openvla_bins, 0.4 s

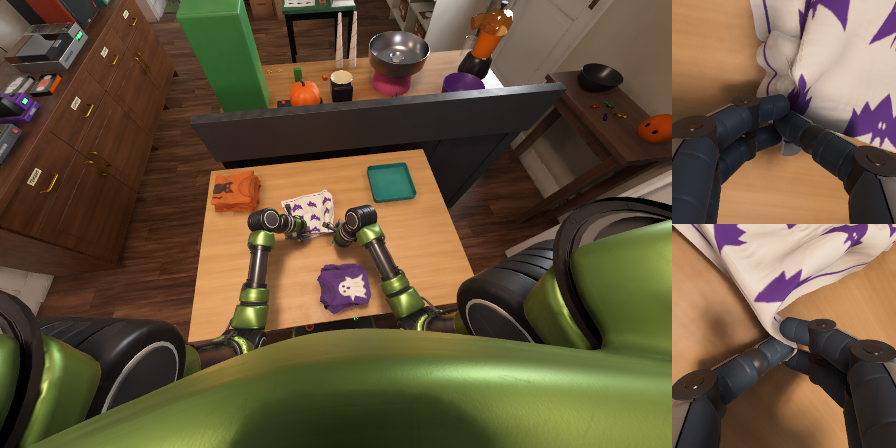R 6 29 895, -19 -8 98, 39 -92 0, 0, tips 0 -4 142, 12 6 145, -12 6 145. L -150 39 893, -1 28 96, 97 -21 7, 0, tips 0 4 141, 12 -5 144, -12 -7 145. Base. Camera 862, 0 -44 -90

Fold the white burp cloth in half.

130 144 133 121 129 126 0 128 128 128 128 128 128 128 128 128 129 144 134 122 129 130 0 128 128 128 128 128 128 128 128 128 128 128 128
